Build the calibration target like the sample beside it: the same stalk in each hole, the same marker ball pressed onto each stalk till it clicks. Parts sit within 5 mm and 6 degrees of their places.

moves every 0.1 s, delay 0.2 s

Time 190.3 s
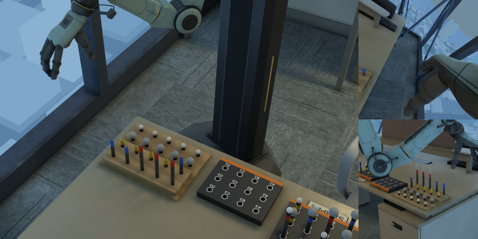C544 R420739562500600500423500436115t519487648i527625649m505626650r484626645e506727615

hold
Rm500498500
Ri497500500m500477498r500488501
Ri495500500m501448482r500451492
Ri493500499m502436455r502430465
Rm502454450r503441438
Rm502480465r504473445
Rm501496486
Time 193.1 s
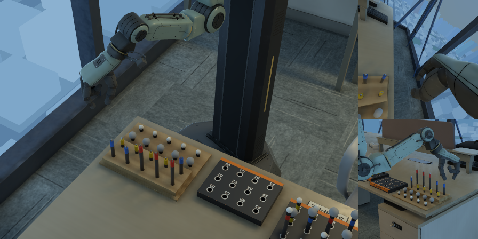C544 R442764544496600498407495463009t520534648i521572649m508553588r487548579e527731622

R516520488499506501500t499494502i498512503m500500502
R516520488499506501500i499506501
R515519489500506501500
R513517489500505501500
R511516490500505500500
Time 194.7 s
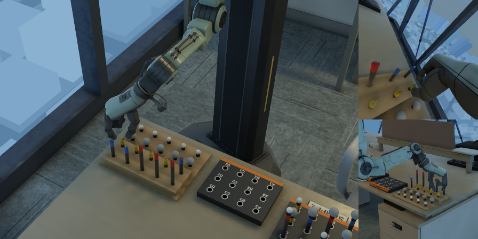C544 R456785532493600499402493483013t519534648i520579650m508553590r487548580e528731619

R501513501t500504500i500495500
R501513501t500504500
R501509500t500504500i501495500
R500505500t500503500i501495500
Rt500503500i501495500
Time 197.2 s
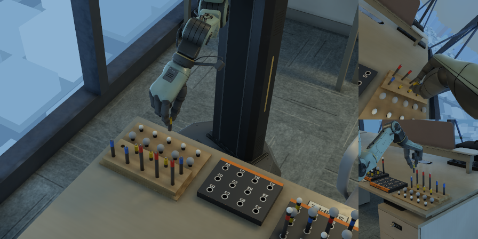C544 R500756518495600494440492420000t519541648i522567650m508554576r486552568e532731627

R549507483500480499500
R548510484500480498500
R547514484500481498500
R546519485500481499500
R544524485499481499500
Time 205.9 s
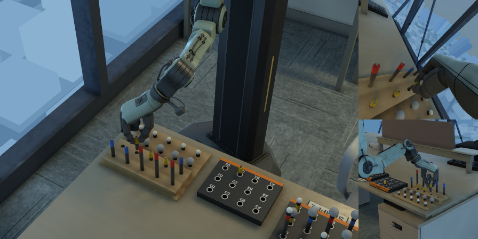C544 R470778525493600498402493483000t519542648i522568650m508553583r487548574e528731617

R538474481m500500496r500501497
R543481479
R546488477m500501497r500501497
R546493477
R547497477
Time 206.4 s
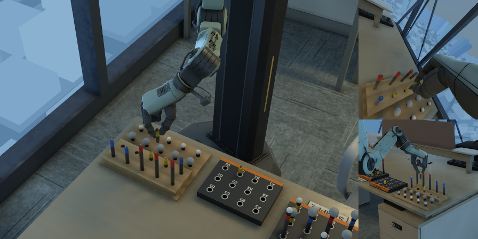C544 R488765516492600498402492483000t519542648i522567650m508553578r487549570e529730611

R547500477m500500499r500502499
R547502477
R547503477
R546505477
R545508477
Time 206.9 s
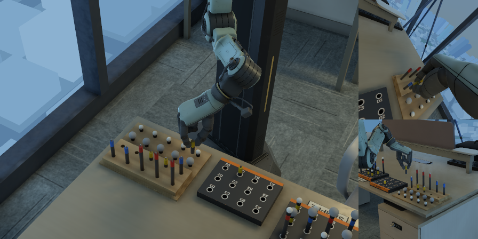C544 R516765502492600499402492483000t519542648i522567650m508554576r487552568e537726595

R545510478
R545511479
R545512479
R544514479
R540515480
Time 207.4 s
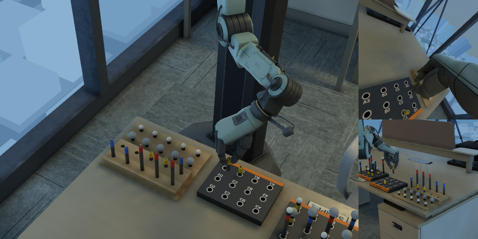C544 R539770490492600499402492483000t519542648i522567650m508554576r487552568e545721583

R536516483
R530518486
R523519488
R517518491
R509516496
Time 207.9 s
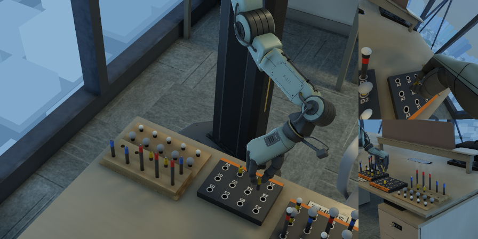C544 R559779480492600499402492483000t519542648i522567650m508554576r487552568e557709569

R503512499
hold
R500500500
hold
Rt503509498
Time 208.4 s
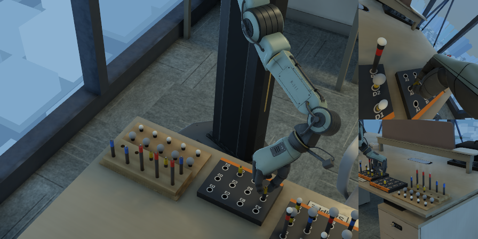C544 R563786479493600499402493483000t519542648i522567650m508554576r487552568e562703562

hold
hold
R499501501
R498502501
hold
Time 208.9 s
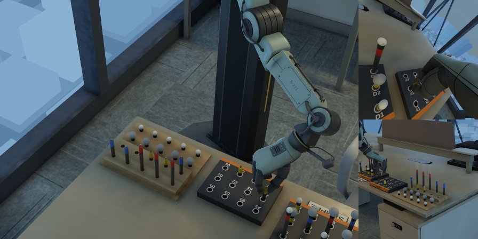C544 R563786479493600499402493483000t521541649i522567650m508554576r487552568e562703563

R499502500
R500503501
R500504501
R500507501499500501500
R500511501
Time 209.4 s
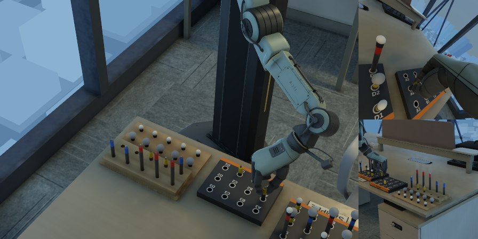C544 R563787479493600499402493483000t521542649i522567650m508554576r487552568e562703563

R501512501t501510497i501491497
R501509500499500501500
hold
R499502501500500500500
hold
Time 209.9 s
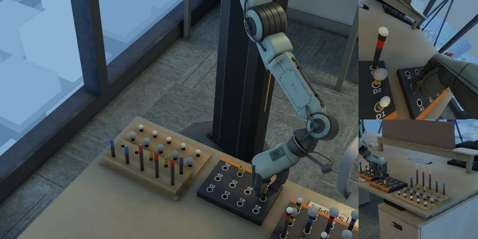C544 R563791479491600497402491483000t520542649i522567650m508554576r487552568e564700560

R499501500
hold
hold
R499504500
R499507500
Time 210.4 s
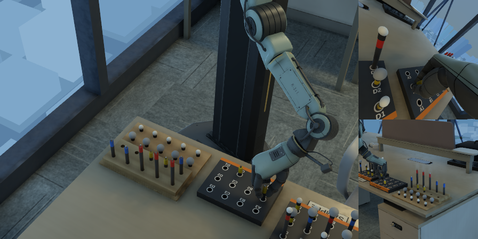C544 R563791479492600497402491483000t520542649i522567650m508554576r487552568e563700560

R500509500
R500507499
R499505500
hold
hold
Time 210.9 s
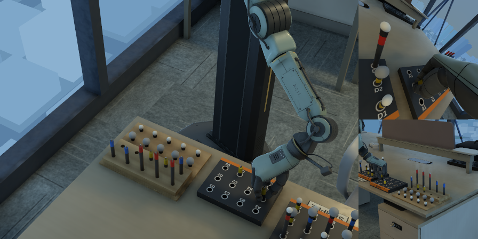C544 R563794479492600497402491483000t518543648i522568650m508554576r487552568e565695556

hold
hold
R499506502e504488492
R498508503e508479485
R498509504t504506498e504488492
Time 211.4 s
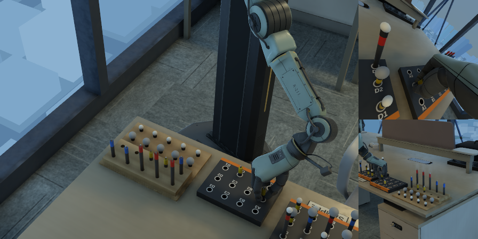C544 R563794478492600497402492483000t518544648i522569651m508554576r487552568e566692554

R498510505t502507498e499503504
Re497509507
hold
hold
R498506504t501503499i501494498e495514510
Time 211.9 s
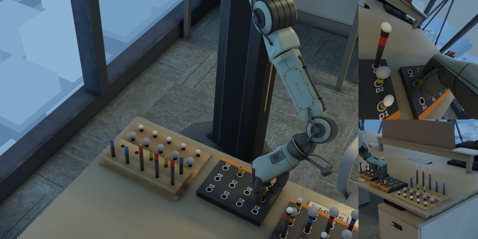C544 R563794478492600496402492483000t518545647i522570651m508554576r487552568e567689552

R498502503t501500500i500499500e492522516
R499500502t500499500i500501500
R499499501t500499500
Rt500499500i500501500
R500499500t500499500
